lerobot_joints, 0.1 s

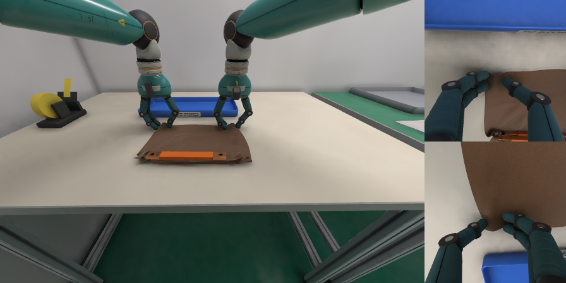R joints 93 24 -81 48 90 -77 -45, 601 -61 17, 1 0 -100, 3 100 0, 25, tips 0 -22 145, 12 21 146, -12 21 146. L joints 85 37 -71 58 -99 81 -52, 602 160 17, 1 1 -100, -2 -100 -1, 23, tips 0 21 145, 12 -19 147, -12 -19 147. Torso joints 461. Base. Head 0 34. Camera 194 0 226, 83 0 -56, 0 -100 0
{"right_j1.pos": 93.2, "right_j2.pos": 23.7, "right_j3.pos": -81.5, "right_j4.pos": 47.6, "right_j5.pos": 89.6, "right_j6.pos": -76.6, "right_j7.pos": -45.4, "right_grip.pos": 20, "right_thumb_x.pos": 0.0, "right_thumb_y.pos": -21.7, "right_thumb_z.pos": 145.3, "right_index_x.pos": 11.5, "right_index_y.pos": 20.7, "right_index_z.pos": 146.0, "right_middle_x.pos": -11.5, "right_middle_y.pos": 20.9, "right_middle_z.pos": 146.1, "left_j1.pos": 85.4, "left_j2.pos": 36.7, "left_j3.pos": -71.5, "left_j4.pos": 58.3, "left_j5.pos": -98.6, "left_j6.pos": 80.6, "left_j7.pos": -52.0, "left_grip.pos": 18, "left_thumb_x.pos": 0.0, "left_thumb_y.pos": 20.7, "left_thumb_z.pos": 145.5, "left_index_x.pos": 11.5, "left_index_y.pos": -18.9, "left_index_z.pos": 146.8, "left_middle_x.pos": -11.5, "left_middle_y.pos": -19.4, "left_middle_z.pos": 146.9, "t1.pos": 460.9, "forward.pos": 0.0, "left.pos": 0.0, "turn_left.pos": 0.0, "pan.pos": 0.0, "tilt.pos": 34.4}

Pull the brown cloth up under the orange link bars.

{"right_j1.pos": 93.2, "right_j2.pos": 23.1, "right_j3.pos": -81.4, "right_j4.pos": 46.7, "right_j5.pos": 89.5, "right_j6.pos": -76.5, "right_j7.pos": -45.6, "right_grip.pos": 14, "right_thumb_x.pos": 0.0, "right_thumb_y.pos": -17.9, "right_thumb_z.pos": 145.3, "right_index_x.pos": 11.5, "right_index_y.pos": 17.3, "right_index_z.pos": 146.0, "right_middle_x.pos": -11.5, "right_middle_y.pos": 17.5, "right_middle_z.pos": 146.1, "left_j1.pos": 85.6, "left_j2.pos": 36.3, "left_j3.pos": -71.7, "left_j4.pos": 58.0, "left_j5.pos": -98.8, "left_j6.pos": 80.8, "left_j7.pos": -51.8, "left_grip.pos": 11, "left_thumb_x.pos": 0.0, "left_thumb_y.pos": 15.8, "left_thumb_z.pos": 145.5, "left_index_x.pos": 11.5, "left_index_y.pos": -13.9, "left_index_z.pos": 146.8, "left_middle_x.pos": -11.5, "left_middle_y.pos": -13.5, "left_middle_z.pos": 146.9, "t1.pos": 460.4, "forward.pos": 0.0, "left.pos": 0.0, "turn_left.pos": 0.0, "pan.pos": 0.1, "tilt.pos": 34.3}
